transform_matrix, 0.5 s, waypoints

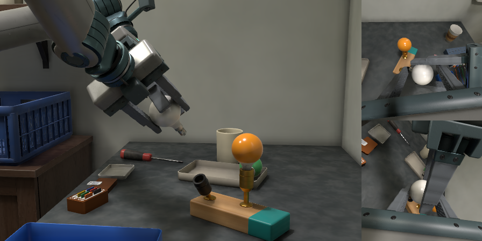R 643 192 217, 46 70 -55, 78 -2 62, 58. L 645 184 232, 54 -38 -75, -27 -92 28, 80. Camera 669 -603 345, 0 98 -17, 100 0 -1
right matrix: -0.423 0.783 0.455 0.643 0.717 -0.018 0.697 0.192 0.554 0.621 -0.554 0.217; gripper: 0.058
left matrix: 0.795 -0.266 0.545 0.645 -0.044 -0.922 -0.385 0.184 0.604 0.282 -0.745 0.232; gripper: 0.080

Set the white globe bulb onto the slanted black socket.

right matrix: -0.426 0.784 0.452 0.643 0.715 -0.015 0.699 0.192 0.554 0.621 -0.554 0.217; gripper: 0.049
left matrix: 0.787 -0.280 0.549 0.626 -0.055 -0.919 -0.390 0.201 0.614 0.276 -0.739 0.255
